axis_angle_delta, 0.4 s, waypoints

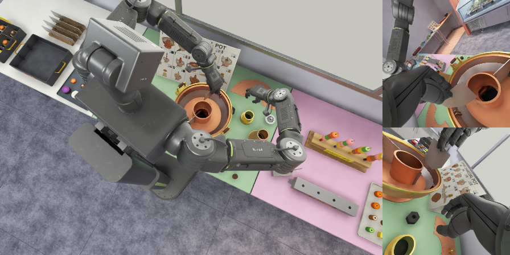R 498 -225 192, 1 9 -100, 11 99 9, 25, tips 13 21 105, 20 58 106, 5 58 105, -8 34 56, -18 33 50. L 379 -70 272, -2 -4 -100, 23 97 -4, 0, tips 12 -35 104, 20 -43 106, 5 -44 105, -9 -35 47, -18 -35 43. Base. Camera -17 -271 1228, 20 17 -96, 63 -77 0

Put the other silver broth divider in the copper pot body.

right position: 0.0 0.0 0.0; gripper: 2.5; thumb: 0.0 0.0 0.0; index: 0.0 0.0 0.0; middle: 0.0 0.0 0.0; ring: 0.0 0.0 -0.1; little: 0.0 0.0 0.0
left position: 2.3 -1.7 -2.2; rotation: -0.04 -0.10 0.99 4.8; gripper: 0.0; thumb: 0.7 -3.7 -2.7; index: -0.7 2.1 -1.2; middle: -0.2 1.9 -1.2; ring: 0.0 0.0 0.0; little: 0.0 0.0 0.0
base: 0.0 0.0 0.0
